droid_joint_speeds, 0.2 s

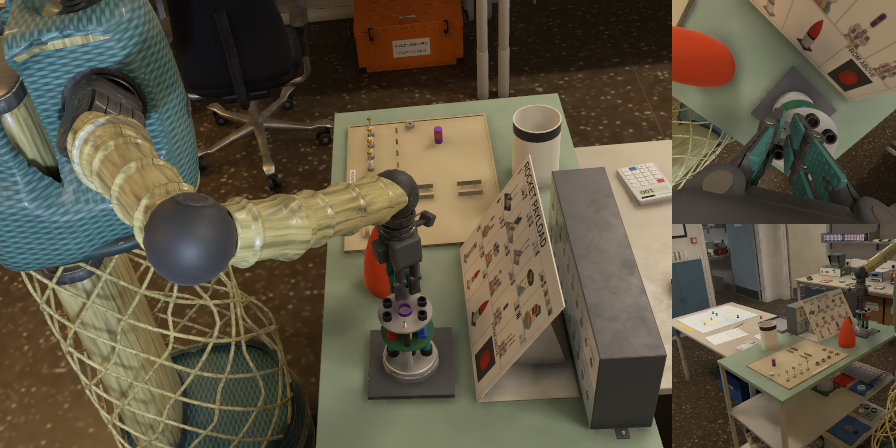R joints 132 66 24 125 -92 -60 35, 556 -402 196, 1 0 -100, 24 -97 0, 12. Torso joints 797. Base. Camera 419 -1478 1349, 2 74 -67, 98 -14 -13

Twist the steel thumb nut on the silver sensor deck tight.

[-0.02, 0.00, 0.04, -0.02, 0.04, -0.04, 1.86, 0.89, -0.005, 0.000, 0.000, 0.00]
